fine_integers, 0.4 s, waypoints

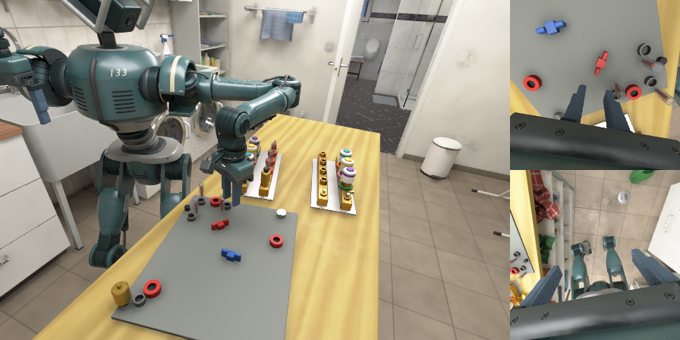R 347 -63 1152, 0 0 -100, 0 -100 0, 110. L 327 408 958, 0 0 -100, -71 -71 0, 29. Base. Camera 870 473 1383, -85 -1 -52, -5 100 6
34718,-6267,115223,-31413,9,-11,11000,32708,40820,95788,-29035,11988,-29,2887,0,0,0

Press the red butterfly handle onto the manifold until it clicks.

34697,-6276,115228,-31409,8,-6,11000,34690,38106,91757,-27575,15022,-59,2887,2,-18,3
